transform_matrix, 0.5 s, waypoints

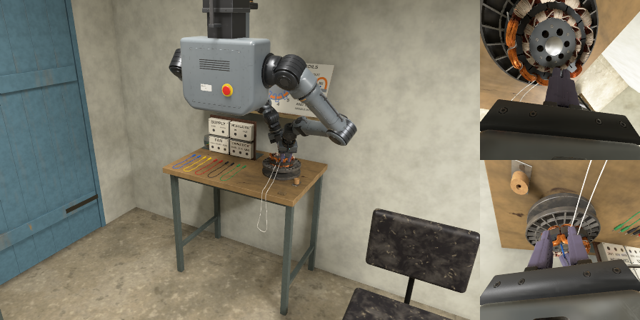R 460 -69 136, 41 26 -88, -55 84 -1, 28. L 538 -19 142, 16 -30 -94, 46 -82 34, 3. Base. Camera -1243 -782 869, 80 47 -37, 50 -86 0
right matrix: -0.730 -0.550 0.405 0.460 -0.484 0.835 0.262 -0.069 -0.483 -0.005 -0.876 0.136; gripper: 0.028
left matrix: 0.873 0.463 0.155 0.538 0.488 -0.820 -0.299 -0.019 -0.011 0.337 -0.941 0.142; gripper: 0.003
base: 0.000 0.000 0.000

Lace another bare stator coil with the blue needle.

right matrix: -0.734 -0.550 0.398 0.472 -0.484 0.835 0.262 -0.063 -0.476 0.000 -0.879 0.133; gripper: 0.014
left matrix: 0.873 0.463 0.155 0.538 0.488 -0.820 -0.300 -0.019 -0.011 0.338 -0.941 0.142; gripper: 0.000
